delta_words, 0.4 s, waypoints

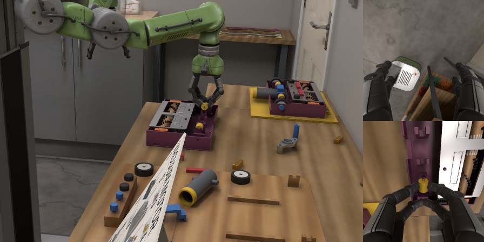R 92 461 1420, 1 100 7, -99 0 15, 12, tips 19 -14 147, 18 14 146, -18 5 143, -18 -5 143. L -267 440 1897, 0 100 0, 96 0 29, 126, tips 18 74 147, 18 -74 147, -18 -74 147, -18 74 147. Base. Camera 524, 1 35 94, 100 -4 0

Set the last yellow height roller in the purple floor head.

R down 1 away 2 tipaway 0 close 12t500522489i498466481m500478487r500521488 L right 0 B500500500
